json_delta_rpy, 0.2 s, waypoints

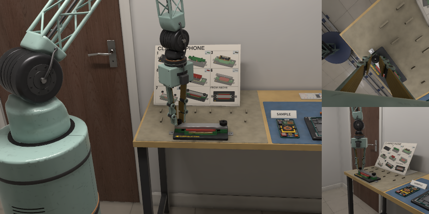R 501 -358 75, 0 0 -100, 70 -72 0, 30. Base. Camera -931 -530 801, 89 15 -42, 14 -99 -6

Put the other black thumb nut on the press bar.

{"arm": {"position": {"x": 0.1, "y": -0.2, "z": 0.0}, "rotation": {"roll": 0.0, "pitch": 0.0, "yaw": -20.0}, "grip": 0.12}, "base": {"forward": 0.1, "left": -0.1, "turn_left": 0.0}}
